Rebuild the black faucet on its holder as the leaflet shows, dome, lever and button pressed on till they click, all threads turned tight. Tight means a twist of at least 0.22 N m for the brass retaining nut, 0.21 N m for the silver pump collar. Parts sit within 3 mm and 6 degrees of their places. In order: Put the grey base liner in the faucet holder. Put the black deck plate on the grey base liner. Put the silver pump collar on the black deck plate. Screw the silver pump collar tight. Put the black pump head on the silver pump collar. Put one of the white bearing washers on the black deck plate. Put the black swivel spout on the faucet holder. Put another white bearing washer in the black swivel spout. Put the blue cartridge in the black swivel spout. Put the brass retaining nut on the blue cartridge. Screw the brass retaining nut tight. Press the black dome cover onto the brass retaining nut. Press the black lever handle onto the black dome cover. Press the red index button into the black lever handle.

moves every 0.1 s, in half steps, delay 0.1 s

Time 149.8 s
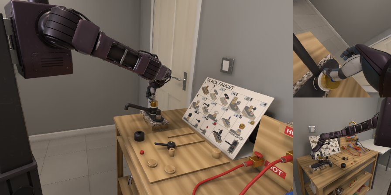C518 R512588501500600500451500587050t537511602i518574605m503574606r489574602l477576591e506529422

R504500472t467500502
R494502481t467496501e517494474
R486502491t469492499
R483502508t472490498
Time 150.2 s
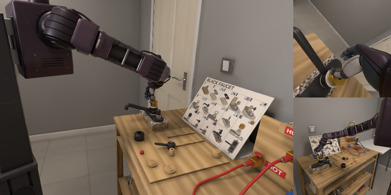C518 R509587497500600500450500587047t520514604i518574605m503574606r489574602l477576591e509528416

R487502523t471491496
R497502533t474493495
R510500539t475498495
R526498537t475504495
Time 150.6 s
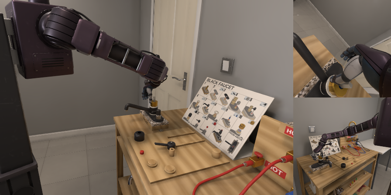C518 R506588501499600499451500587064t518497604i518574605m503574606r489574602l477576591e507529421

R540498534t472508496
R553496526t471511497
R561496516t467513497
R562496493501494496500t463513498
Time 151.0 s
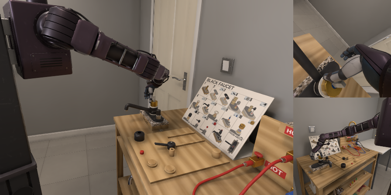C518 R511588504499600500452500588061t538500601i518574605m503574606r489574602l477576591e503529427

R553496470
R534500450t455506500
R516506443t455501500
R500516463t467506498
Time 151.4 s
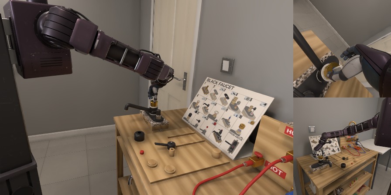C518 R516587495501600500452501587052t504508602i518574605m503574606r489574602l477576591e509529416

R493508487t494500500
Rt511496503
Rt516496504
Rt514497502
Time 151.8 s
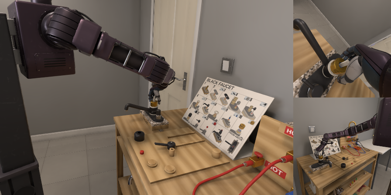C518 R515588494501600500450500586054t505506604i518574605m503574606r489574602l477576591e510529414

hold
R500500500
R500500500
hold
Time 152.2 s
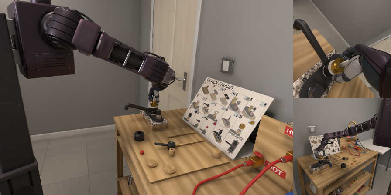C518 R516589493500600500450500586055t512505604i518574605m503574606r489574602l477576591e510529414

hold
R489496515
R480494529e491492526
R470496523e496492517
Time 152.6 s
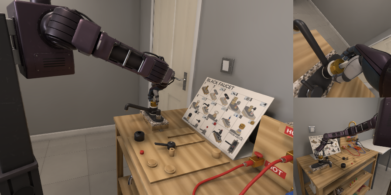C518 R514588496500600500450500586057t512504604i518574605m503574606r489574602l477576591e509529416

R466496511
R464496514
R467496526t500508501
R477498536t498510501
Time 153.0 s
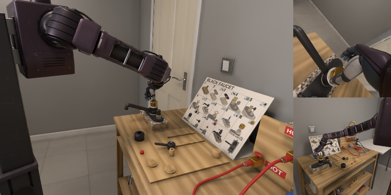C518 R508588498500600500450501587063t518498604i518574605m503574606r489574602l477576591e508529418

R496498540t494512501
R516498535t491512500
R532498526t490510500
R547500517t484509500
